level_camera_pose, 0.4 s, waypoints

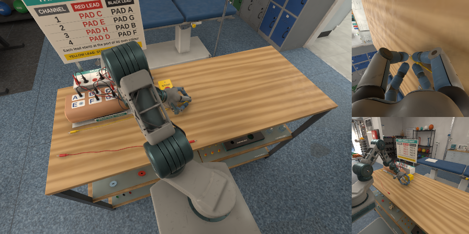R 54 669 563, 71 60 38, -71 56 43, 19, tips 0 -19 157, 19 0 156, 0 19 156, -17 0 156. Base. Head -18 56. Camera 1525, 0 83 56, 100 0 0
R513667391571560538429556543019t500500500i500500500m500500500r500500500 B500500500 E500500

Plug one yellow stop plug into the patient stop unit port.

R513664391571560538429556543015t500501500i498500499m500497499r501500500 E501500
